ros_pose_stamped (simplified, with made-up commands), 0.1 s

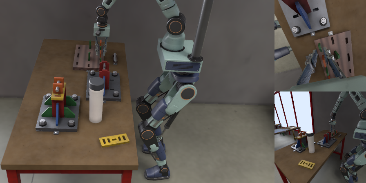R 452 -119 863, 0 -1 -100, 100 0 0, 27. Base. Camera 456 1716 1839, -12 -82 -56, -99 8 10
pose: {position: {x: 0.4519, y: -0.1189, z: 0.8629}, orientation: {x: 0.707, y: 0.707, z: -0.001, w: 0.003}}
gripper: {position: 0.0273}
base: {forward: 0.0000, left: 0.0000, turn_left: 0.000}

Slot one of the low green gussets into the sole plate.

pose: {position: {x: 0.4519, y: -0.1189, z: 0.8579}, orientation: {x: 0.707, y: 0.707, z: -0.001, w: 0.004}}
base: {forward: 0.0001, left: 0.0002, turn_left: 0.000}
